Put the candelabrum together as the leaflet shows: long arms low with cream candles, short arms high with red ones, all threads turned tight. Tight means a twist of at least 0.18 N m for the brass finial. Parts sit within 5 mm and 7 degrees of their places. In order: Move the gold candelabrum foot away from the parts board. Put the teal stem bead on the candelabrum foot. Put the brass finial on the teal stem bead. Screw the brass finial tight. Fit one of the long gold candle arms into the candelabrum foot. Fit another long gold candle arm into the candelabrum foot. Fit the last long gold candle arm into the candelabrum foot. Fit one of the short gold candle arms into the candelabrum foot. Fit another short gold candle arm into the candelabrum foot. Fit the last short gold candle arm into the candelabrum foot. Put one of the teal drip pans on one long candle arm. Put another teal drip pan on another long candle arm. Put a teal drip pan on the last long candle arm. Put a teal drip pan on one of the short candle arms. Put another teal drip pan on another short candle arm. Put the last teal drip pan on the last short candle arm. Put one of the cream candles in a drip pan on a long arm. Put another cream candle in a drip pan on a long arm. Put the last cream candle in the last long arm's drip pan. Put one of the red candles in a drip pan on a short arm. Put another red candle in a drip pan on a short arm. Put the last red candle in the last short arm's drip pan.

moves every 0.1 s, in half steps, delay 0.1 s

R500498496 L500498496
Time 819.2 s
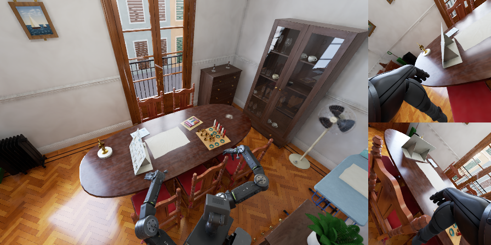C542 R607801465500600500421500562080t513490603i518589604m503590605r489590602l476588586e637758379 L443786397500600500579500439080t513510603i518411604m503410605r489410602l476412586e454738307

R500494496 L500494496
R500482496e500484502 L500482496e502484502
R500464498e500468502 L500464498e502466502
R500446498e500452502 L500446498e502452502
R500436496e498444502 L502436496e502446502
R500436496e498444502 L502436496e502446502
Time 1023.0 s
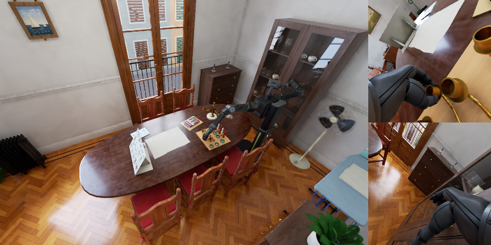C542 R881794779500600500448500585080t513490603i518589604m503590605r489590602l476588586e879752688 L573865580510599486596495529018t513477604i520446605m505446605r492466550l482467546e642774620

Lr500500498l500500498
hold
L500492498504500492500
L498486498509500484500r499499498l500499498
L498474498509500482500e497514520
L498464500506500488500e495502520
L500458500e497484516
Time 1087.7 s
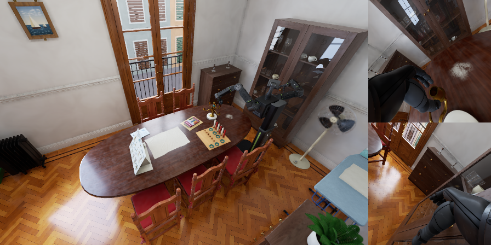C542 R881795779500600500448500585080t513490603i518589604m503590605r489590602l476588586e879752688 L637819711502600501428502430038t513486605i520436606m505435605r491466554l482466549e674732679

L498470496l501500501
L498486498r500501501
hold
Ll500501500
hold
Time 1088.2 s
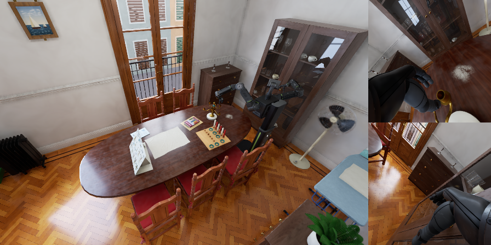C542 R881795779500600500448500585080t513490603i518589604m503590605r489590602l476588586e879752688 L637814711502600501428502430038t513486605i520436606m505435605r491467556l482467550e675730678

L498500494t500502500i500497500m500498500
L489502478500496500500t500508500i500492500m500492500e489494482
L479504455500490500500t500513500i500487500m500487500e479490463
L465508423500482502500t500512500i500488500m500488500e470488447
L451510398500476502500t500508500
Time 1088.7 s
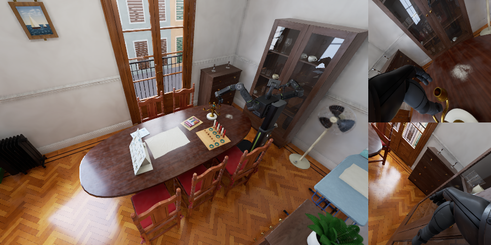C542 R881795779500600500448500585080t513490603i518589604m503590605r489590602l476588586e879752688 L634814705502600501432502427061t513497605i520423606m505423605r491467556l482467550e672728673

L444510380500472502500
L440512374500470500500
L440512372498468500500
L438512372498468500500e460508433
L438512370498468502500
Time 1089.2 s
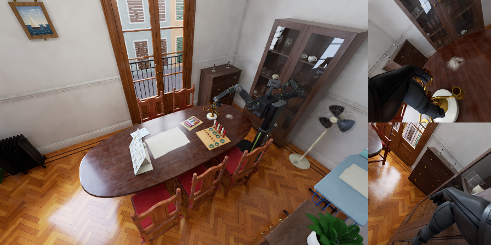C542 R881795779500600500448500585080t513490603i518589604m503590605r489590602l476588586e879752688 L621817680501600502449502414068t513501605i520421606m505421605r491467556l482467550e664729660

L438514368498468502500
L440518370498468502500e463520413
L440526372498468502500e461528409
L442542376498468502500e459540415
L446560384498470500500e456554429
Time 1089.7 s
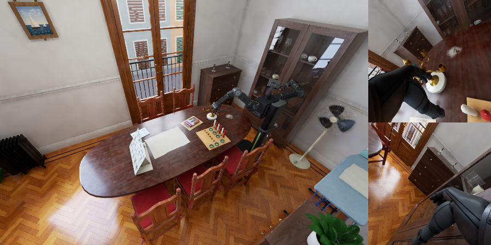C542 R881795779500600500448500585080t513490603i518589604m503590605r489590602l476588586e879752688 L608821653500600501471501404068t513501605i520421606m505421605r491467556l482467550e655734643

L453584400498474500500e454570438
L461604419498480502500e454582444
L472620441498486502500e458590453
L481630461498490502500
L489630478
